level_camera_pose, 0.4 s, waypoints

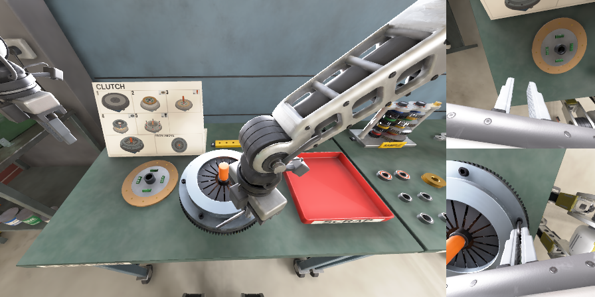R 57 347 145, 0 100 -1, 48 -1 -88, 5. L -419 258 299, 1 100 -1, 94 -1 -34, 24. Base. Head 0 45. Camera 490, 0 71 71, 100 0 0
R514587286500600499548499412005 L395564325501600499594499466024 B500500500 E500500

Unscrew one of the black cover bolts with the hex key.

R515588286500600500550500414000
